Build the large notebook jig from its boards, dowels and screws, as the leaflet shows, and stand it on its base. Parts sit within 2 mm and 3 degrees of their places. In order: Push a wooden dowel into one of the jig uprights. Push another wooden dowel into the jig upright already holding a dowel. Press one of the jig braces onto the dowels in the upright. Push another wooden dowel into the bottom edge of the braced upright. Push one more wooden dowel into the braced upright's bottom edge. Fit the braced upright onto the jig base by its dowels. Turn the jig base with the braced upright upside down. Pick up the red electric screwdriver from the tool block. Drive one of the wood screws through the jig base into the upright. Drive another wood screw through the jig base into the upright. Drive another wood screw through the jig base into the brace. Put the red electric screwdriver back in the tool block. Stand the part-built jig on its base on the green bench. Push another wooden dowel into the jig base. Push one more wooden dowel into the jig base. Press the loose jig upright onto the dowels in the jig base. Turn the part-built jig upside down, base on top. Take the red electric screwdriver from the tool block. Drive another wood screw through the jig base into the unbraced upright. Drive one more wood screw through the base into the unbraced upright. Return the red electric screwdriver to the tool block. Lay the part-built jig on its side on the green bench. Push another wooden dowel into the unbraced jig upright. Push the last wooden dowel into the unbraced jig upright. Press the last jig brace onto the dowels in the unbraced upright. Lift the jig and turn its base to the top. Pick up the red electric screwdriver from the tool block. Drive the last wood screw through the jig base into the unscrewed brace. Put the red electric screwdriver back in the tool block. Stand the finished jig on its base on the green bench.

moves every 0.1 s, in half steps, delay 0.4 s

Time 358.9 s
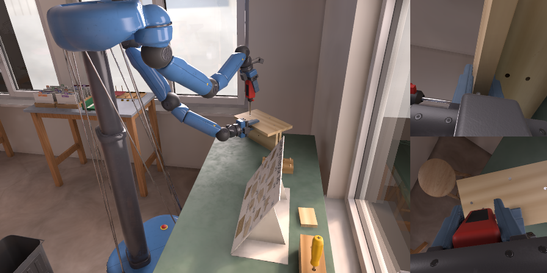C527 R559639657530594516548500412046e496609588 L562678633586500551500600500019e446635618

hold
R501532498
R501532498
R501534498
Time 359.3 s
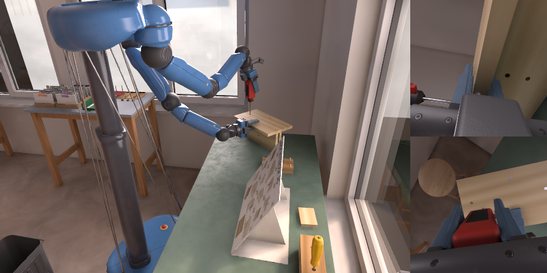C527 R559639657530594516548500412046e496609588 L562678633586500551500600500019e446635618

hold
hold
hold
hold
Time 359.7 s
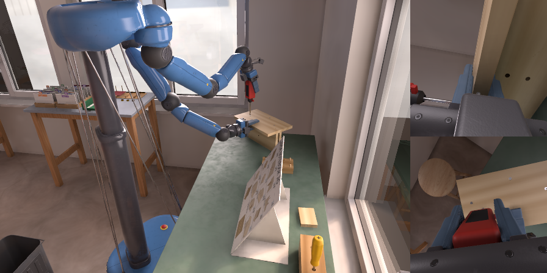C527 R559639657530594516548500412046e496609588 L562678633586500551500600500019e446635618

hold
hold
hold
hold
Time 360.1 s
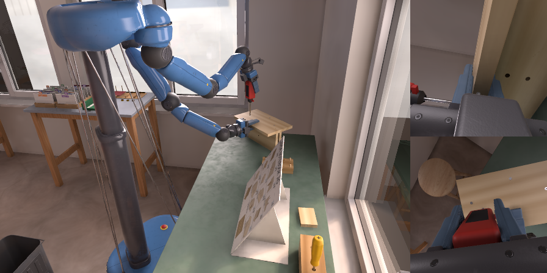C527 R559640657530594516548500412046e496609588 L562678633586500551500600500019e446635618

R499532497
hold
R501532498
R501534498
